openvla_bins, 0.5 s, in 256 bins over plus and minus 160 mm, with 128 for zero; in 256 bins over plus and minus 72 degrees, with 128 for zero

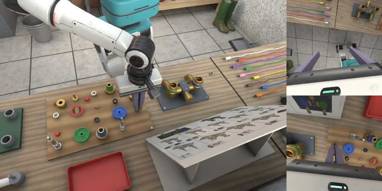R -21 39 622, -5 56 83, -95 23 -22, 5. L 306 -468 638, -6 56 83, -82 45 -36, 128. Base. Camera 1429, 6 -56 -83

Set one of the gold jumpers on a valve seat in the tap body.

131 119 116 128 128 128 0 128 128 128 128 128 128 255 128 128 128
